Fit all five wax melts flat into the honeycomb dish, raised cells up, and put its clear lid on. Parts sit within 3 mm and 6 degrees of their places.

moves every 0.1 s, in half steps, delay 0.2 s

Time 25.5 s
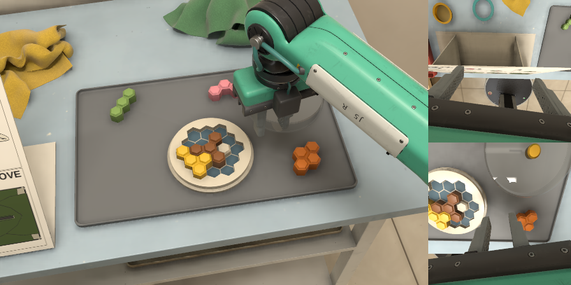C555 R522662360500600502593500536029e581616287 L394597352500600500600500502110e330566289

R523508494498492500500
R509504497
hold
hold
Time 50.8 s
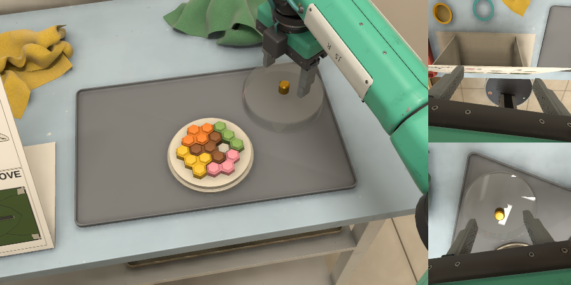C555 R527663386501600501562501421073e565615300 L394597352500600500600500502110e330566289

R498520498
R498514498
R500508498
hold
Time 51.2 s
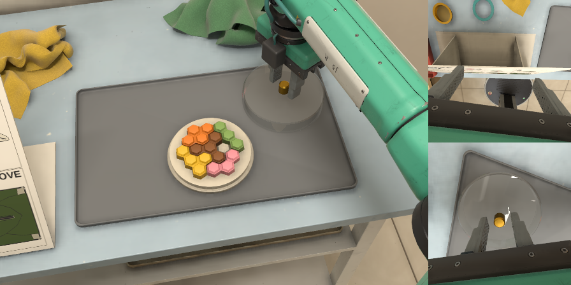C555 R527668386500600501562501421036e565618300 L394597352500600500600500502110e330566289

hold
hold
R498498498500500500474
hold
hold
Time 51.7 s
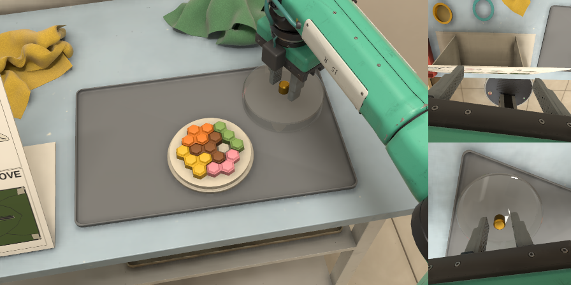C555 R527669386500600502562501421036e564618299 L394597352500600500600500502110e330566289

hold
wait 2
R500492498
R500486498
R500474498
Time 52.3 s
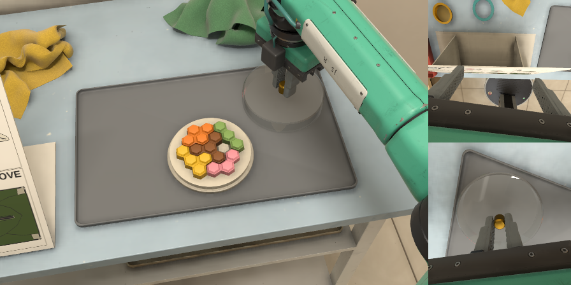C555 R527669386500600501562501421017e564618300 L394597352500600500600500502110e330566289

R501460496
R493454491
R481458481
R461468464
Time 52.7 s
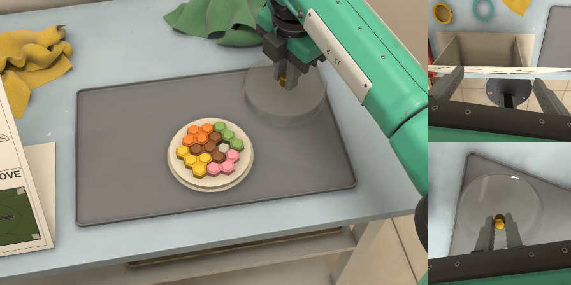C555 R527663386500600501561501421017e565616300 L394597352500600500600500502110e330566289

R440478444
R426488430
R419496425498498502500
R419502425
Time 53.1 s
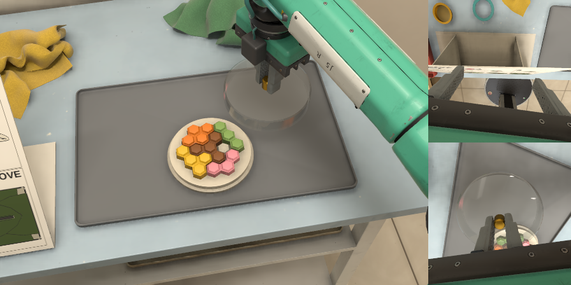C555 R517657377501600502561501421017e567615299 L394597352500600500600500502110e330566289

R422508429
R435512439
R456512459500500500500
R477510476
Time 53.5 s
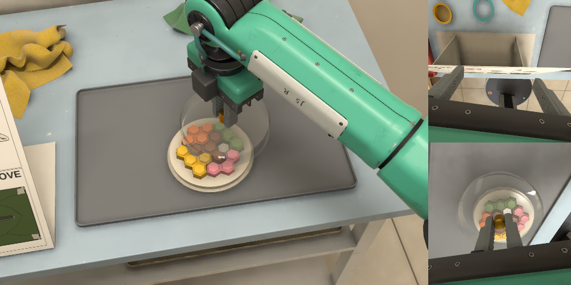C555 R500659361500600501562501422017e567619298 L394597352500600500600500502110e330566289

hold
R498500498
hold
hold
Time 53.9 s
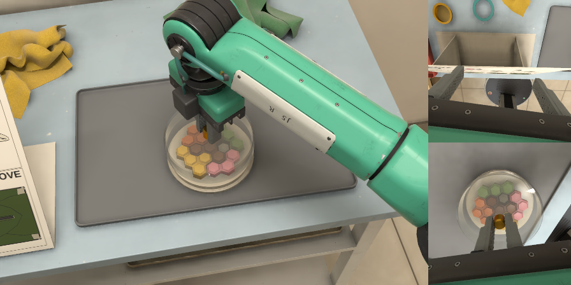C555 R495661357500600501562501422017e566621298 L394597352500600500600500502110e330566289

R500500498
R500504498
R502508498
R502512498
R500514498
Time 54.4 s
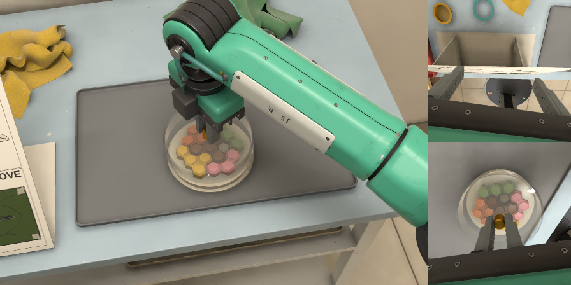C555 R495661357500600501562501422017e566621298 L394597352500600500600500502110e330566289

R498516498
R500516498
R500514498
R500510498
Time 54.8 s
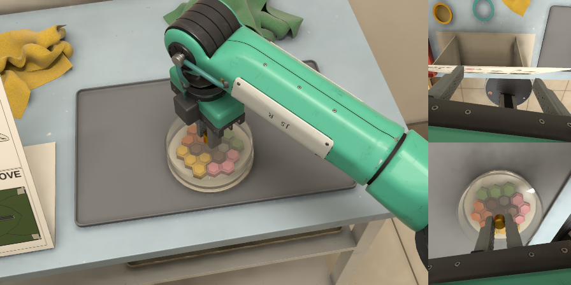C555 R495665357500600501562501422017e566623297 L394597352500600500600500502110e330566289

R500506498
hold
hold
R500500498500500500525
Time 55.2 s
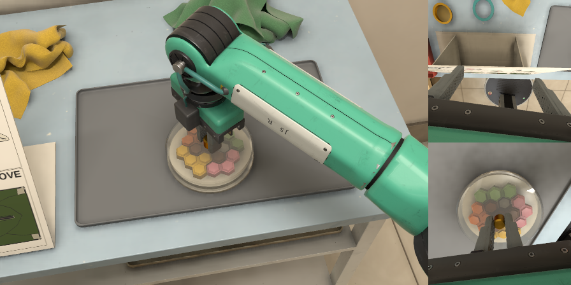C555 R495668357500600501562501422017e566624297 L394597352500600500600500502110e330566289

hold
hold
hold
R500496498
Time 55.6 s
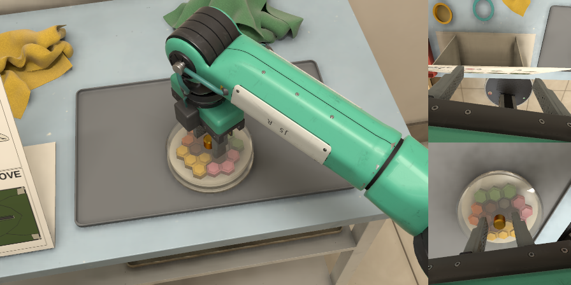C555 R495668357500600501562501422042e566624297 L394597352500600500600500502110e330566289

R500488498
R500474498
R500454498
R500434498
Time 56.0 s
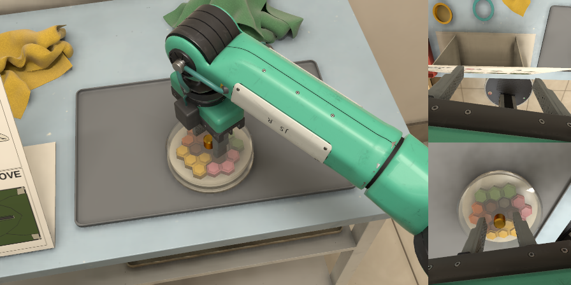C555 R495666357500600501562501422042e566624297 L394597352500600500600500502110e330566289

R498418498e496454514
R498412498e500434514
R500426498e500440510
R500448498e501448506
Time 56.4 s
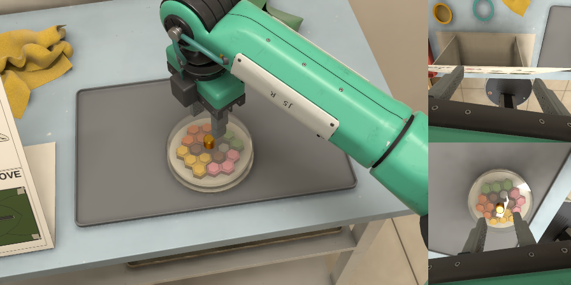C555 R495652357500600501562501422042e566617299 L394597352500600500600500502110e330566289

R500474498
hold
hold
hold
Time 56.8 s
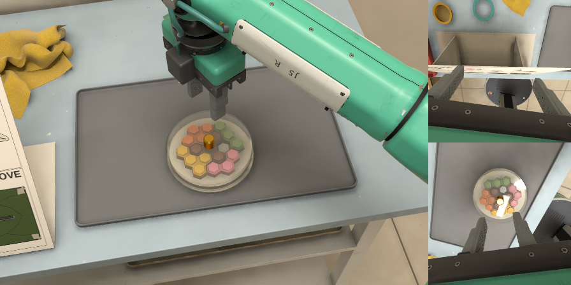C555 R495643357500600501562501422042e567606300 L394597352500600500600500502110e330567289

hold
hold
hold
R498498498
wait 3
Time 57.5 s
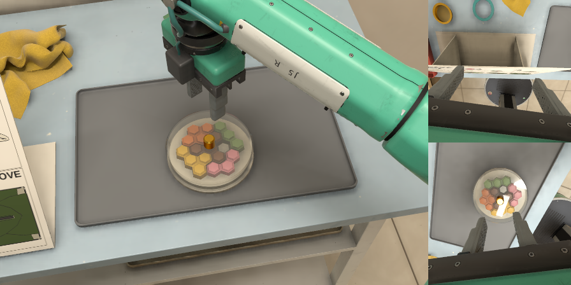C555 R495643357500600501562501422042e567606300 L394597352500600500600500502110e330567289

hold
hold
hold
hold
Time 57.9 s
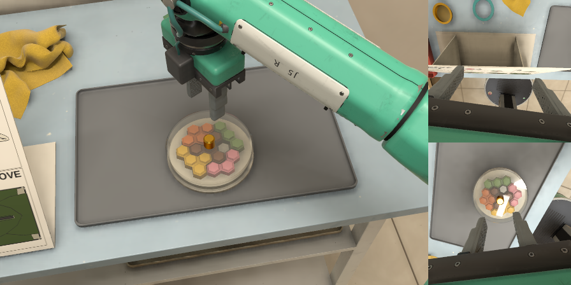C555 R495643357500600501562501422042e567606300 L394597352500600500600500502110e330567289

hold
hold
hold
hold
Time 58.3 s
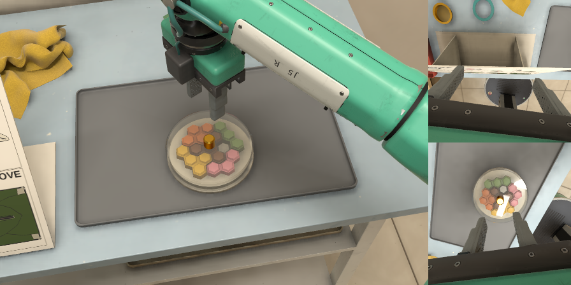C555 R495643357500600501562501422042e567606300 L394597352500600500600500502110e330567289

done
